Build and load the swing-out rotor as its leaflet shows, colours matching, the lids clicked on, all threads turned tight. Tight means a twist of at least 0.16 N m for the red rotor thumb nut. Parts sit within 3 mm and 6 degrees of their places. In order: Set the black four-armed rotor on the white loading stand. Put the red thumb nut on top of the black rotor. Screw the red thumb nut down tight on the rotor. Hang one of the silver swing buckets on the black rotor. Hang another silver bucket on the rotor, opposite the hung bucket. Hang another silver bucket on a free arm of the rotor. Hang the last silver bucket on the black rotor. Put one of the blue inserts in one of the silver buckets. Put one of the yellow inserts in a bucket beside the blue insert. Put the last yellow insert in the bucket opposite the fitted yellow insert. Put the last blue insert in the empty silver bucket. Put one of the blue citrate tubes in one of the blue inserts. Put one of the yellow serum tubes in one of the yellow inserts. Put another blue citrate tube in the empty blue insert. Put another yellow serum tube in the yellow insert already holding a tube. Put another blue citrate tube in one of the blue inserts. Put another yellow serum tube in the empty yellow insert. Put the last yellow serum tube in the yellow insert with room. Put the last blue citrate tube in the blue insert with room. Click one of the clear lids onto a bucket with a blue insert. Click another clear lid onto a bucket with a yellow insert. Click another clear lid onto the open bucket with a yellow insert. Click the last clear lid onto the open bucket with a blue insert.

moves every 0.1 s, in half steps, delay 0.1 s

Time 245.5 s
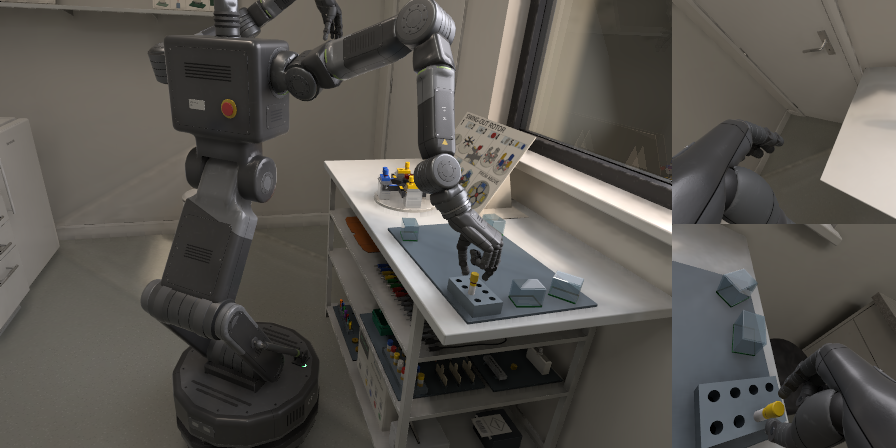C524 R577613444499600500591501458010t515530625i515567626m507544574r490541566l479539559e546500492 L497508664500600500460500408096t515512623i521394624m504394625r487393622l472396602e421504649

Rt500505500i501494500
Rt500505500i501495500
Rt500501500i500496500
Rt501504498i501494498
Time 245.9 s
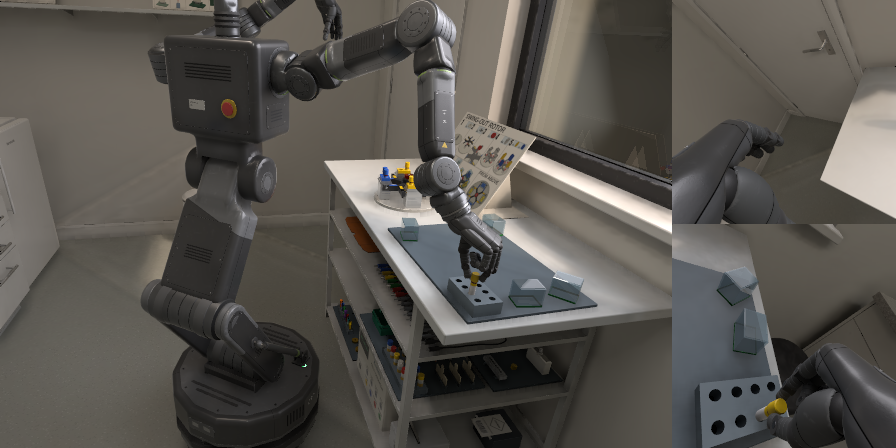C524 R577614444500600500591500458005t515534625i516562627m507544574r490541566l479539559e546501492 L497508664500600500460500408096t515512623i521394624m504394625r487393622l472396602e421504649

Rt501509497i501490497m500500497r500500498l500501498
R498492501t501513496i502488496r500500497l501500497
R498480501m500500497l501500497
R498458501i502488496m500500497r500500497l501500498
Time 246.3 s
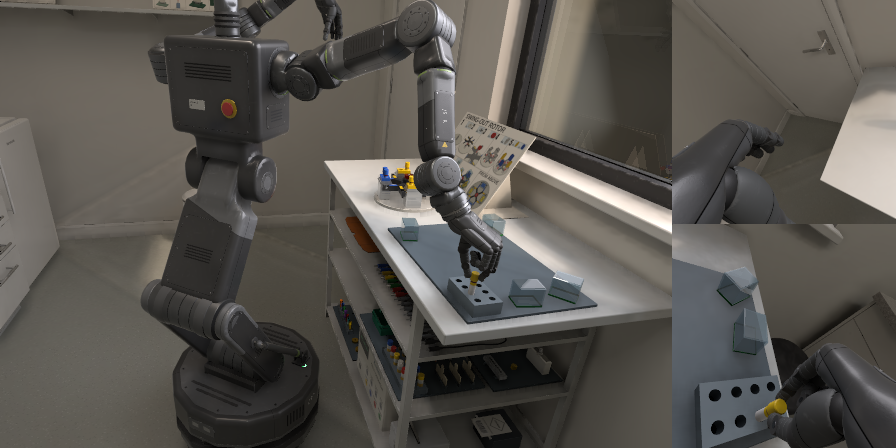C524 R577613444499600500591501458003t515534624i516560626m507544571r490541563l479539557e545499492 L497508664500600500460500408096t515512623i521394624m504394625r487393622l472396602e421504649

R497432504m500500497r500500497l500500498
R498410510499498498500m500500497r500500497l500500498
R503398523500494500500
R508396546500486500500m500500497r500500497l500501498
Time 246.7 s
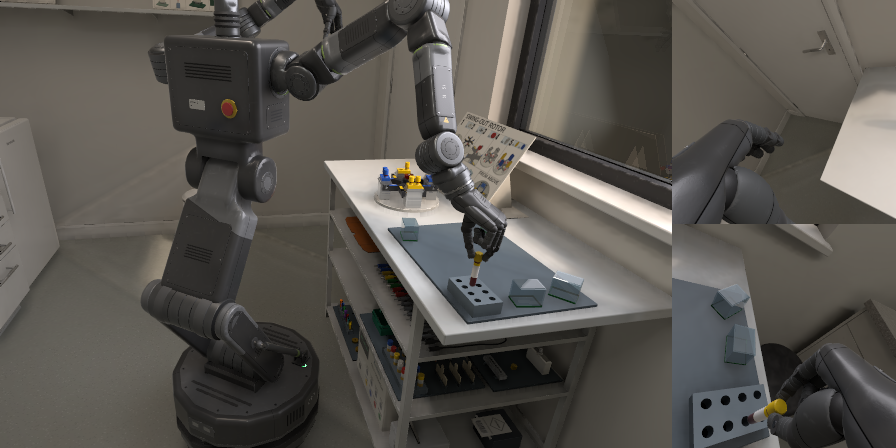C524 R577597445500600500591500459003t515534624i516560626m507544568r490540560l479539554e538485495 L497508664500600500460500408096t515512623i521394624m504394625r487393622l472396602e421504649

R515404573500476500500
R520420604502466499500m500500497r500501498l500501498
R524444631502458499500e491448570
R523468646501454502500m500501498r499501499l500501499e506464573
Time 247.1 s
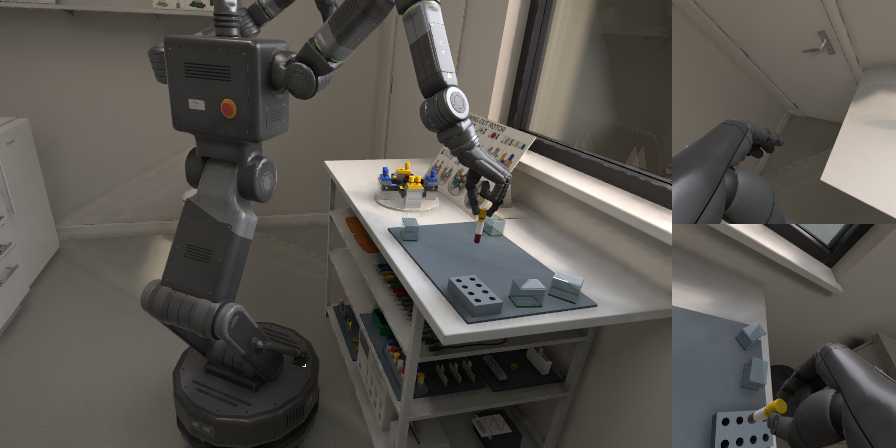C524 R581581464501600500598499479003t515534624i516560626m507544564r491541557l479541552e531471505 L497508664500600500460500408096t515512623i521394624m504394625r487393622l472396602e421504649

R518488650501452502500e505476558
R516496654503452501500e496480540
R510500652502450499500t502512496m500500499r500501499l500501499
R506500648502450499500
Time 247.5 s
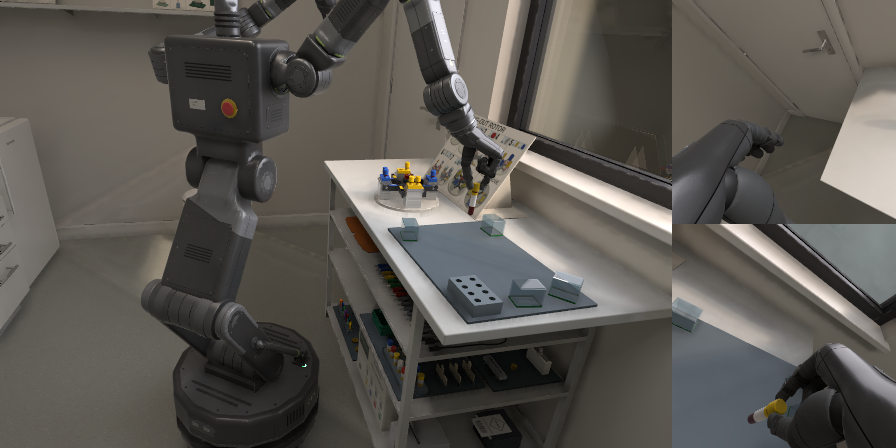C524 R585580494500600499599501512004t515534624i516560626m507545563r490542557l478542551e531466516 L498508664500600500460500408096t515512623i521394624m504394625r487393622l472396602e421504649

R503500647502450499500
R499500648502452499500e497492515
R496498650502452499500
R491498649501452502500e501498511
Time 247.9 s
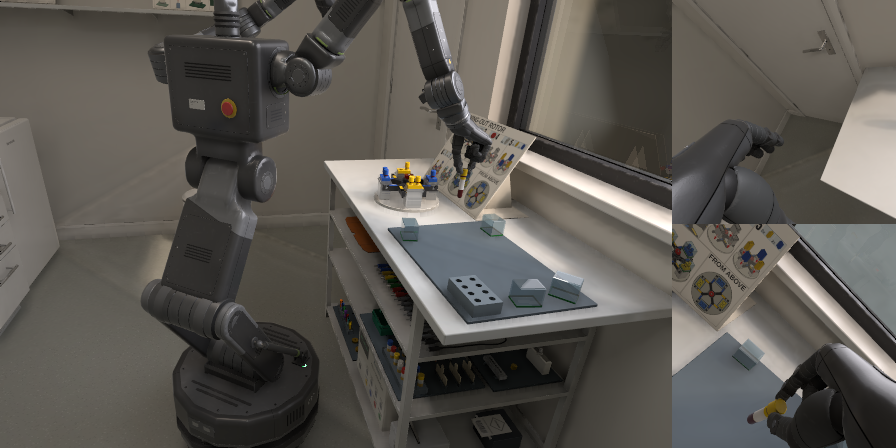C524 R585580523500600499589500545004t515534624i516560626m507545563r490542556l478542551e530463520 L497508664500600500460500408096t515512623i521394624m504394625r487393622l472396602e421504649

R486498644501452502500e502506481
R484498645502452499500e506518454
R480496645504452498500e517522467
R474498643502452499500e530524498
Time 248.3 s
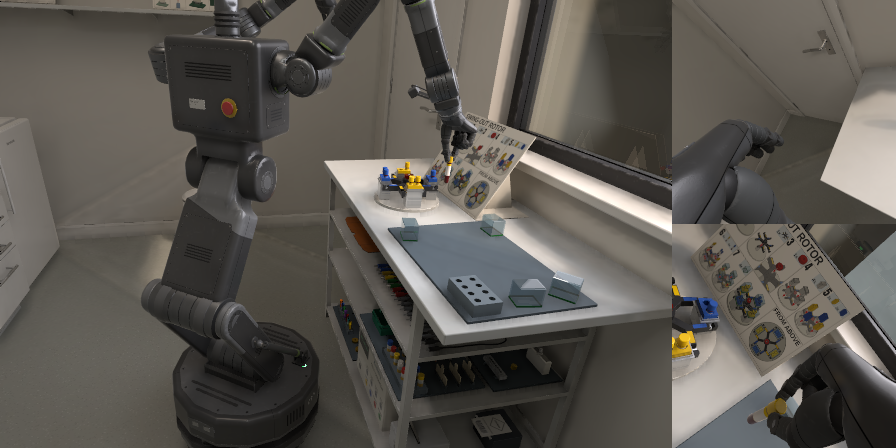C524 R582580553500600499569500572004t515534624i516560626m507545563r490542556l478542551e531465516 L497508664500600500460500408096t515512623i521394624m504394625r487393622l472396602e421504649

R472498642500452500500e534518536
R467500647500452500500e539516559
R463504647500450500500e538516579
R459510644503452501500e539522586
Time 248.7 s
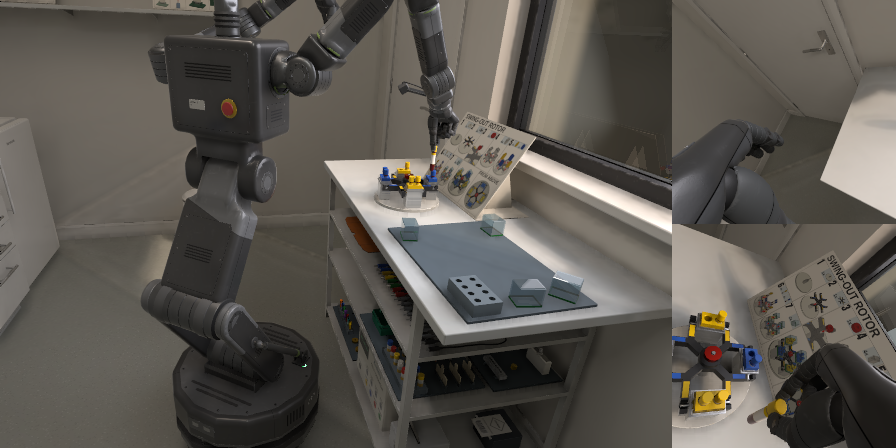C524 R577580581500600498542501591004t515534624i516560626m507545563r490542556l478542551e538468527 L497508664500600500460500408096t515512623i521394624m504394625r487393622l472396602e421504649

R454522643503452501500e540532587
R451528637503454501500e541542585
R450534631502454499500e539548586
R455536610502462499500e531548578
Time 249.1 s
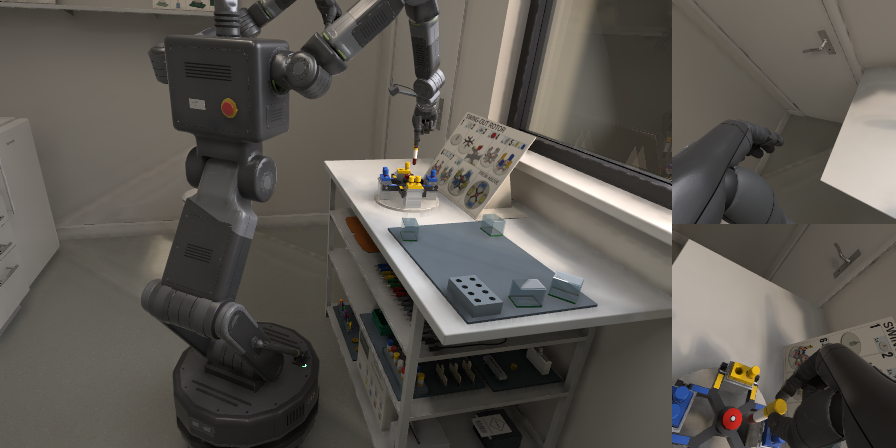C524 R567587612501600499507501600004t515534624i516560626m507545563r490542556l478542551e545475545 L498508665500600500460500408096t515512623i521394624m504394625r487393622l472396602e421504649

R461534587501470502500e524544564
R473526557501480502500
R485516528503488501500
R493508508
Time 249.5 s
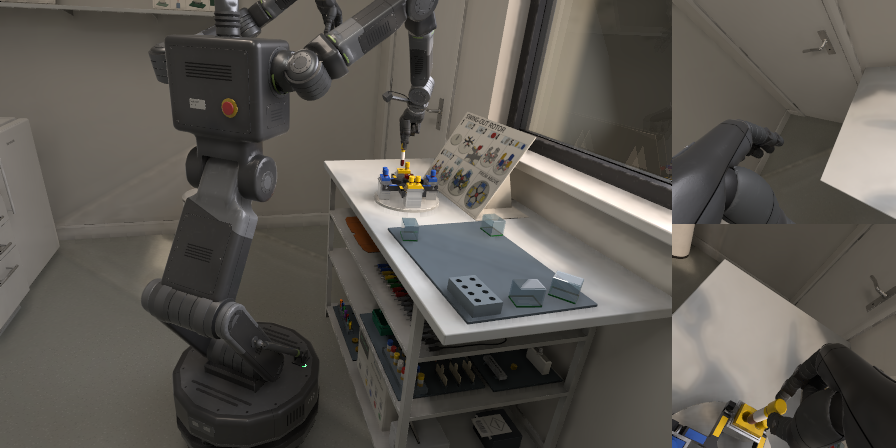C524 R562592623500600499494501600004t515534624i516560626m507545563r490542556l478542551e548482555 L498508665500600500460500408096t515512623i521394624m504394625r487393622l472396602e421504649

hold
hold
hold
hold
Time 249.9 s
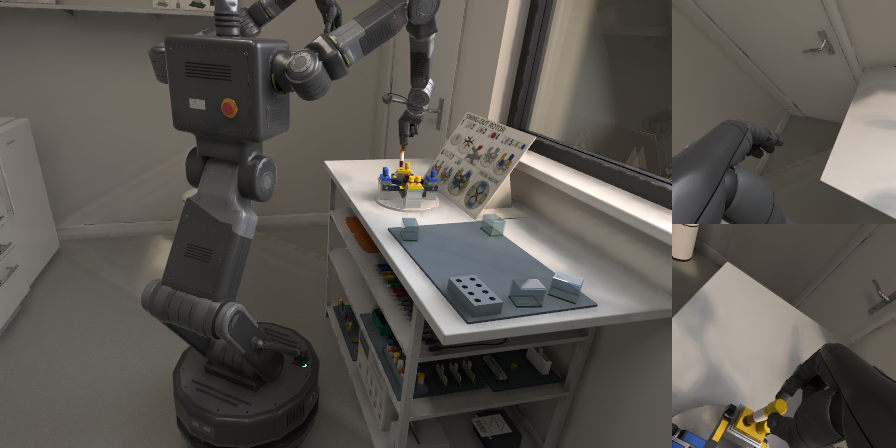C524 R562592623500600500494500600004t515534624i516560626m507545563r490542556l478542551e549482555 L498508664500600500460500409096t515512623i521394624m504394625r487393622l472396602e421504649

hold
R496498497
R495498496
R495498496
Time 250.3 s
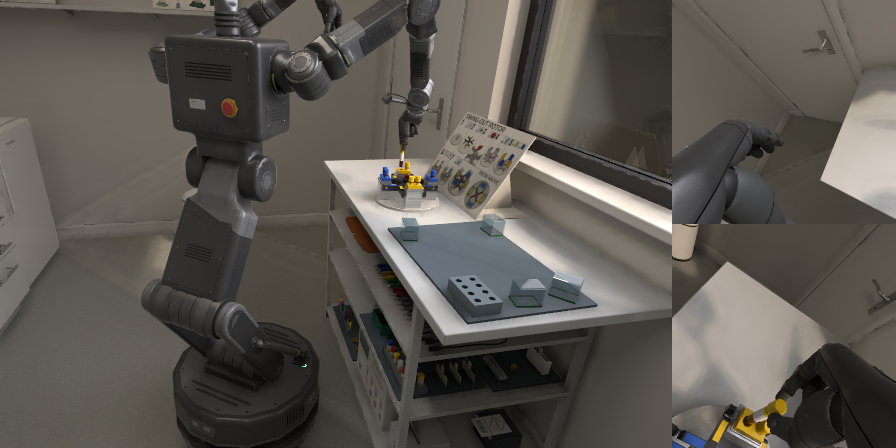C524 R562592623500600500494500600004t515534624i516560626m507545563r490542556l478542551e549483555 L498508665500600500460500408096t515512623i521394624m504394625r487393622l472396602e421504649

hold
hold
hold
R499502498503500501500
R501508497504500500500
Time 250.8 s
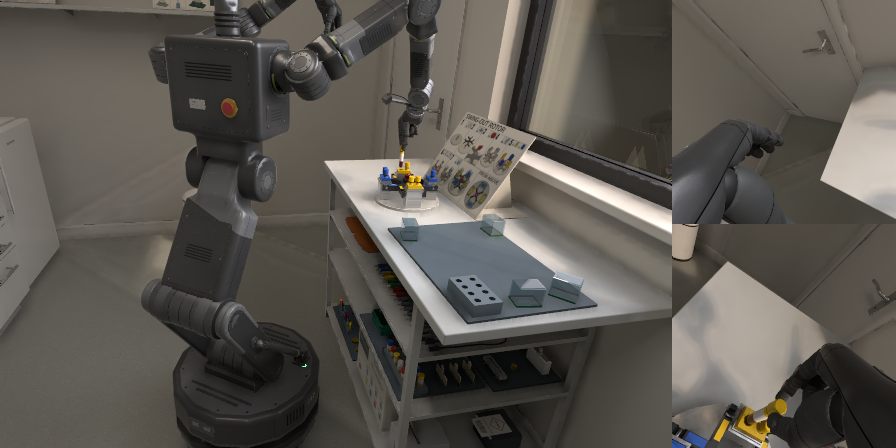C524 R562592623500600501494499600004t515534624i516560626m507545563r490542556l478542551e549483554 L497508665500600500460500408096t515512623i521394624m504394625r487393622l472396602e421504649

R501518497504500500500
R499526498
R499536498
R497544499
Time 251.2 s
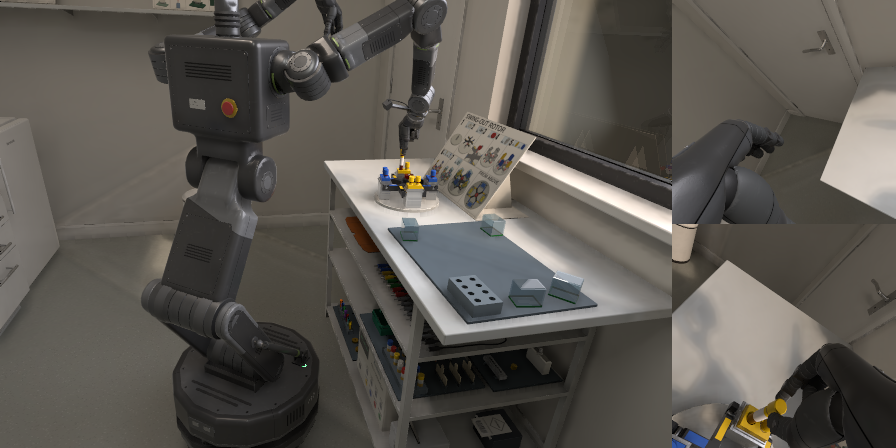C524 R563598622500600502494498600004t515534624i516560626m507545563r490542556l478542551e554489551 L498508664500600500460500408096t515512623i521394624m504394625r487393622l472396602e421504649

R497542499
R497536499
R497522499
R496512497
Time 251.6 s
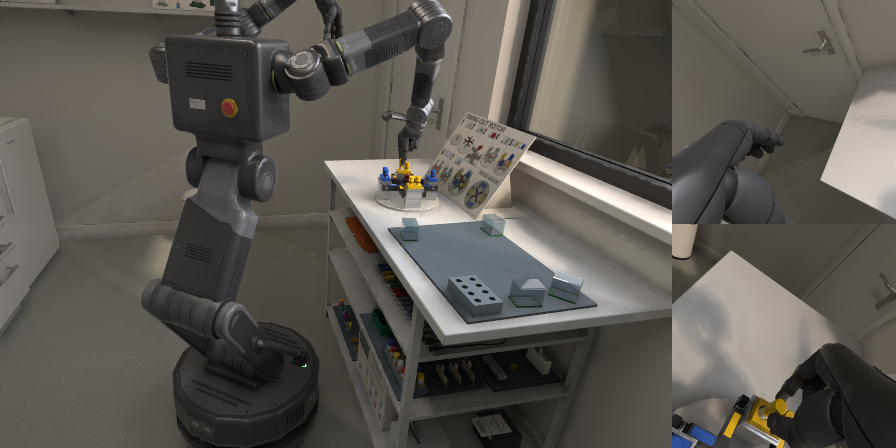C524 R563606622500600502494498600004t515534624i516560626m507545563r490542556l478542551e558497550 L498508665500600500460500408096t515512623i521394624m504394625r487393622l472396602e421504649

R497504499
R497500499
hold
hold
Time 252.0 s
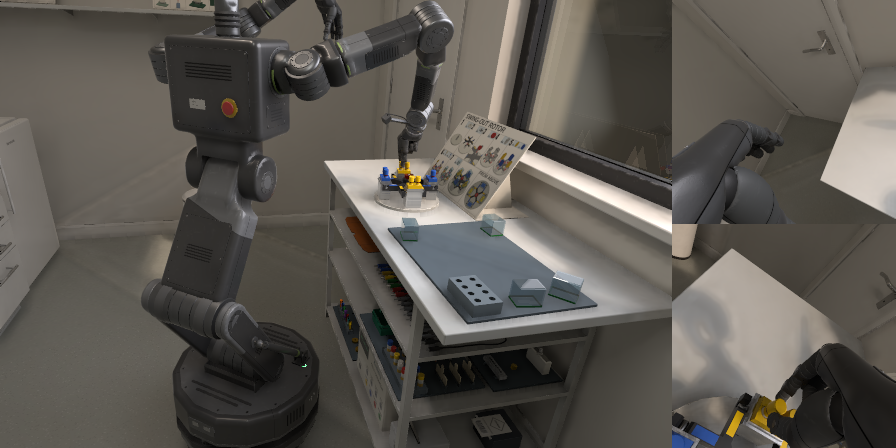C524 R563607622500600502494498600004t516534624i516560626m507545563r490542556l478542551e558498550 L497508665500600500460500408096t515512623i521394624m504394625r487393622l472396602e421504649

R497498499t501506498i501494498 L488498504505490497500e492492502
R497500499t500501500i500499500 L476500510513480495500e477484507
Rt500499500i500501500 L455504521517472494500e456478516
Rt500499500i500501500 L434506534520468494500e436474519
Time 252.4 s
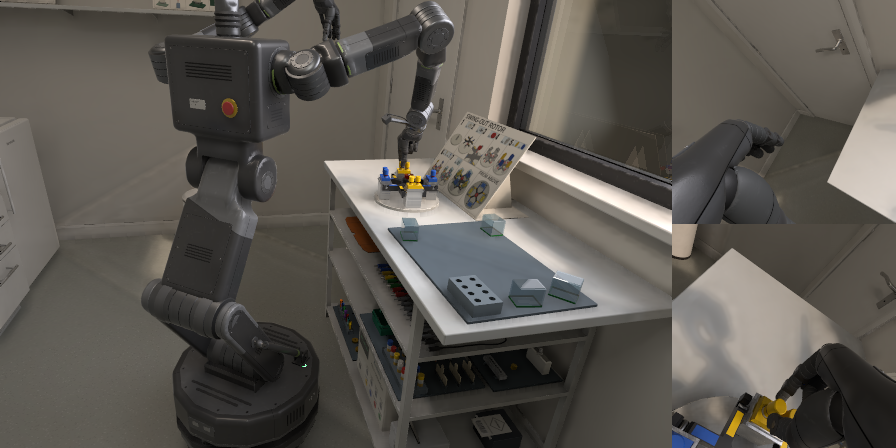C524 R563607622500600502494498600006t515533625i516562626m507545563r490542556l478542551e559499550 L494509667502600507470508405096t515512623i521394624m504394625r487393622l472396602e416501651

R495486498t500498500i500502500 L410508548520466494500e412462520
R495470498t500501500i500499500 L394512556521466496500e395450513
R496442497t500495500i499504500m500500501r500500501l500499501 L382514556520468499500e387442504
R498418492t500493500i499507500m500499505r500500503l500498503 L376514552520470499500e389440489
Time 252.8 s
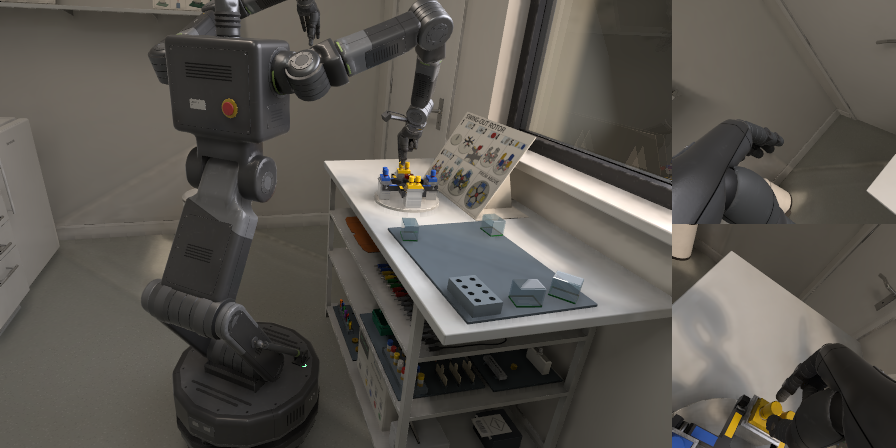C524 R562602622500600502494498600008t515531625i516563626m507545563r490542556l478542551e556493550 L474512678502597522494522403096t515512623i521394624m504394625r487393622l472396602e396492654

R500398473t500493500m500499504r500499503l501497504 L374512548518472500500e391442479
R499394449i500503499m499499507r500498507l501498505 L371514546516474501500e398464480
R499404420m499500504e446420433 L370512540514476502500e404488488
R500424394m500501504r500500504e457442403 L368516536513476503500e405494486
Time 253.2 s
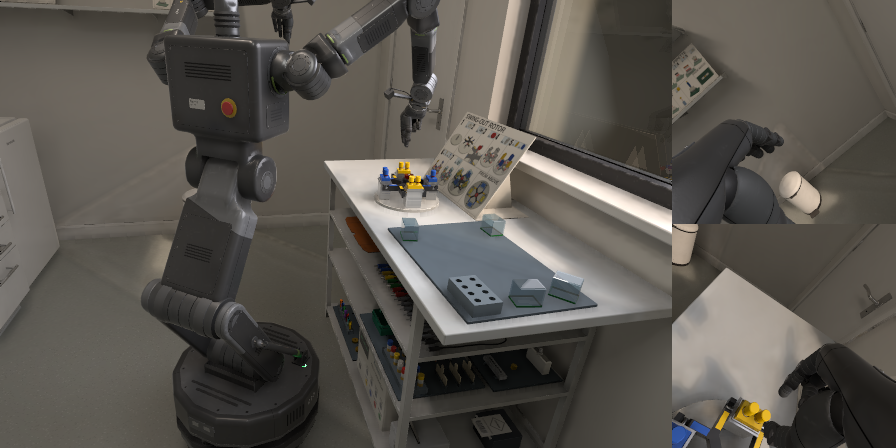C524 R563582613500600503494497600017t515525624i515569625m506544570r490540563l479539556e545475543 L449515688497594534511534407096t515512623i521394624m504394625r487393622l472396602e374485651

R501456378m500500502r500500502l500500502e469466390 L367514530513478504500e405500481
R502480371m500500502r500500502e470480401 L369512524513478504500e403512482
R502498367m500500502l500500502e470490410 L365516522513480504500e401528483
R501504369m500500502e469492417 L362514519511480503500e399534478
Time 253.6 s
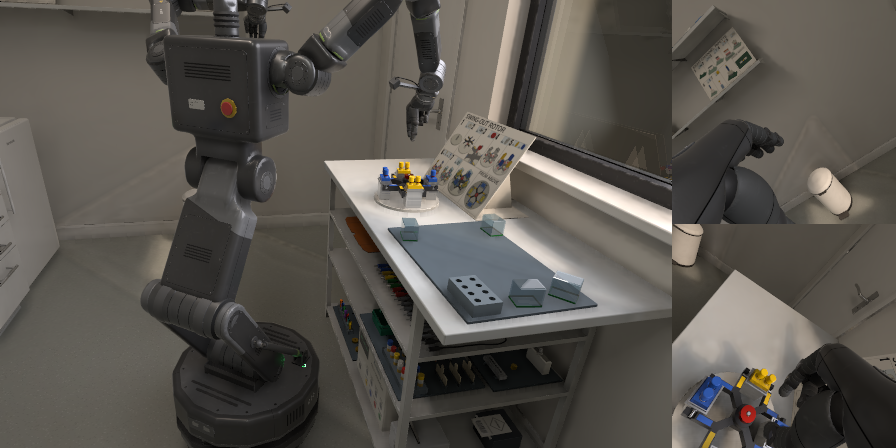C524 R564576585500600503494497600017t515524624i515569625m506544573r490540566l478539559e539470522 L419518695488590542525544414096t515512623i521394624m504394625r487393622l472396602e354487647

R499510375e470496428 L357516515511480503500e397542470
R499512384m500500501e472500440 L357516510511480503500e399548464
R499512406e478500457 L354516505510482506500e397558456
R500510430 L354514500510482506500e398568449
